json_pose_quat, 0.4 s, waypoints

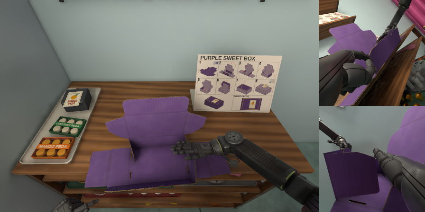R 382 -116 875, -34 59 -73, 20 81 55, 25, tips 47 87 63, 22 121 82, 3 129 85, -15 122 82, -35 106 66. L 235 247 856, 40 -52 -76, -45 61 -65, 0, tips 28 -66 79, 24 -93 102, 5 -34 54, -8 -31 50, -19 -31 45. Base. Camera 129 -1 1471, 70 -1 -72, -1 -100 0
{"right": {"position": [0.382, -0.116, 0.875], "rotation": [0.199, -0.044, -0.930, -0.306], "gripper": 0.025, "thumb": [0.047, 0.087, 0.063], "index": [0.022, 0.121, 0.082], "middle": [0.003, 0.129, 0.085], "ring": [-0.015, 0.122, 0.082], "little": [-0.035, 0.106, 0.066]}, "left": {"position": [0.235, 0.247, 0.856], "rotation": [0.113, -0.297, 0.890, -0.327], "gripper": 0.000, "thumb": [0.028, -0.066, 0.079], "index": [0.024, -0.093, 0.102], "middle": [0.005, -0.034, 0.054], "ring": [-0.008, -0.031, 0.050], "little": [-0.019, -0.031, 0.045]}, "base": [0.000, 0.000, 0.000]}

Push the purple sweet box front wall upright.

{"right": {"position": [0.380, -0.115, 0.865], "rotation": [0.222, -0.050, -0.925, -0.304], "index": [0.022, 0.121, 0.081], "ring": [-0.015, 0.121, 0.082], "little": [-0.036, 0.103, 0.070]}, "left": {"position": [0.212, 0.148, 0.856], "rotation": [0.112, -0.293, 0.886, -0.341], "thumb": [0.027, -0.066, 0.079], "middle": [0.005, -0.033, 0.055]}}
